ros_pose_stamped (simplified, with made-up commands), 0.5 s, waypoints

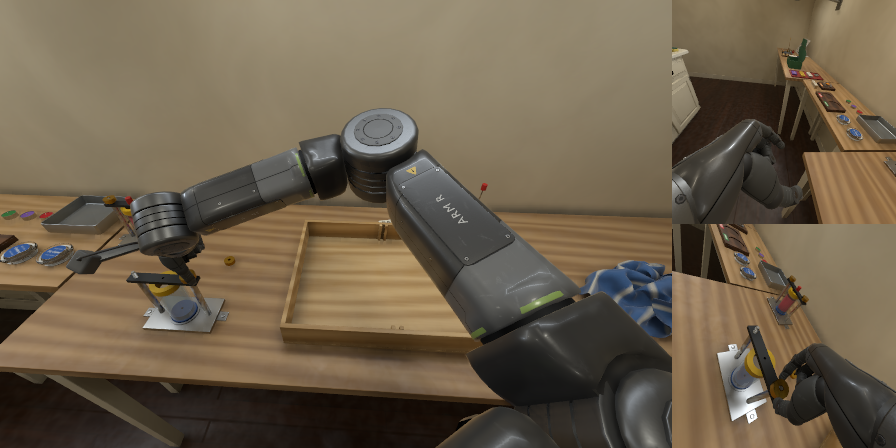R 517 78 159, 1 0 -100, 98 18 1, 14, tips 11 27 124, 17 67 125, 7 45 63, -10 43 56, -22 42 51. L 415 450 237, 66 -23 -71, -32 -95 1, 40, tips 15 -8 124, 15 -84 125, 6 -43 74, -10 -40 66, -21 -39 59. Base. Head -27 39. Camera 69 -36 578, 69 -35 -64, -46 -89 0
right_pose: {position: {x: 0.5170, y: 0.0781, z: 0.1591}, orientation: {x: 0.641, y: 0.768, z: 0.002, w: 0.002}}
right_gripper: {position: 0.0142}
right_thumb: {thumb_x: 0.0110, thumb_y: 0.0266, thumb_z: 0.1241}
right_index: {index_x: 0.0174, index_y: 0.0670, index_z: 0.1253}
right_middle: {middle_x: 0.0067, middle_y: 0.0446, middle_z: 0.0627}
right_ring: {ring_x: -0.0098, ring_y: 0.0432, ring_z: 0.0561}
right_little: {little_x: -0.0217, little_y: 0.0419, little_z: 0.0511}
left_pose: {position: {x: 0.4153, y: 0.4498, z: 0.2371}, orientation: {x: 0.912, y: -0.151, z: 0.375, w: 0.066}}
left_gripper: {position: 0.0405}
left_thumb: {thumb_x: 0.0147, thumb_y: -0.0084, thumb_z: 0.1244}
left_index: {index_x: 0.0146, index_y: -0.0843, index_z: 0.1252}
left_middle: {middle_x: 0.0063, middle_y: -0.0434, middle_z: 0.0741}
left_ring: {ring_x: -0.0097, ring_y: -0.0401, ring_z: 0.0657}
left_little: {little_x: -0.0214, little_y: -0.0387, little_z: 0.0592}
base: {forward: 0.0000, left: 0.0000, turn_left: 0.000}
head: {pan: -0.474, tilt: 0.687}

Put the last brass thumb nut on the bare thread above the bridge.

right_pose: {position: {x: 0.5177, y: 0.0785, z: 0.1648}, orientation: {x: 0.641, y: 0.768, z: 0.002, w: 0.002}}
right_gripper: {position: 0.0222}
right_thumb: {thumb_x: 0.0145, thumb_y: 0.0203, thumb_z: 0.1242}
right_index: {index_x: 0.0152, index_y: 0.0722, index_z: 0.1253}
right_middle: {middle_x: 0.0067, middle_y: 0.0426, middle_z: 0.0697}
right_ring: {ring_x: -0.0098, ring_y: 0.0407, ring_z: 0.0637}
right_little: {little_x: -0.0208, little_y: 0.0394, little_z: 0.0575}
left_pose: {position: {x: 0.4151, y: 0.4502, z: 0.2372}, orientation: {x: 0.912, y: -0.151, z: 0.375, w: 0.065}}
left_gripper: {position: 0.0409}
left_thumb: {thumb_x: 0.0148, thumb_y: -0.0079, thumb_z: 0.1244}
left_index: {index_x: 0.0146, index_y: -0.0845, index_z: 0.1252}
left_middle: {middle_x: 0.0063, middle_y: -0.0432, middle_z: 0.0740}
left_ring: {ring_x: -0.0098, ring_y: -0.0399, ring_z: 0.0661}
left_little: {little_x: -0.0212, little_y: -0.0387, little_z: 0.0593}
base: {forward: -0.0001, left: 0.0001, turn_left: 0.000}
head: {pan: -0.471, tilt: 0.687}
